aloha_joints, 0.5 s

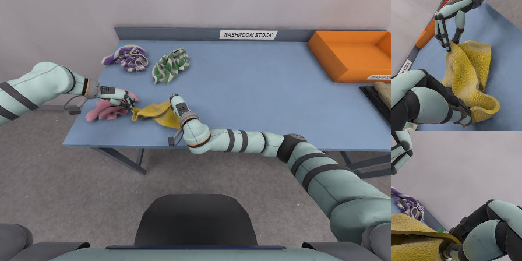R joints 58 24 -67 113 -6 -80 100, 516 86 883, 68 31 -67, 61 27 74, 0, tips 12 32 105, 19 44 106, 5 41 105. L joints 52 81 -44 103 134 -59 -35, 503 261 867, 4 -14 -99, -33 93 -14, 0, tips 13 -34 106, 18 -41 105, 4 -42 105. Torso joints 176. Base. Head 0 49. Camera 178 2 1274, 48 0 -87, 0 -100 0
[0.903, 1.410, -0.770, 1.794, 2.342, -1.036, -0.613, 0.00, 0.013, -0.034, 0.106, 0.018, -0.041, 0.105, 0.004, -0.042, 0.105, 1.021, 0.427, -1.168, 1.967, -0.100, -1.392, 1.744, 0.00, 0.012, 0.032, 0.105, 0.019, 0.044, 0.106, 0.005, 0.041, 0.105, 0.176, 0.000, 0.000, 0.000, 0.000, 0.849]

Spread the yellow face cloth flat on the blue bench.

[0.903, 1.410, -0.770, 1.795, 2.342, -1.035, -0.613, 0.00, 0.020, -0.079, 0.078, 0.014, -0.017, 0.090, 0.004, -0.028, 0.097, 1.021, 0.427, -1.167, 1.968, -0.100, -1.392, 1.743, 0.25, 0.013, 0.023, 0.104, 0.018, 0.056, 0.105, 0.003, 0.056, 0.105, 0.176, 0.000, 0.000, 0.000, 0.000, 0.849]
